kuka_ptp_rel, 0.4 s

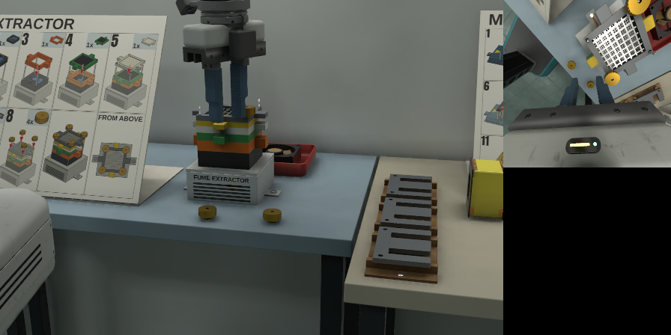R joints 48 17 123 0 40 -95, 342 -311 945, 0 -1 -100, 74 -67 1, 32. Torso joints 483. Base. Camera -553 -398 1141, 95 6 -30, 6 -100 -1

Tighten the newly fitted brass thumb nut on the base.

PTP_REL {A1 -3.64, A2 2.08, A3 -3.32, A4 0.03, A5 1.26, A6 3.61}
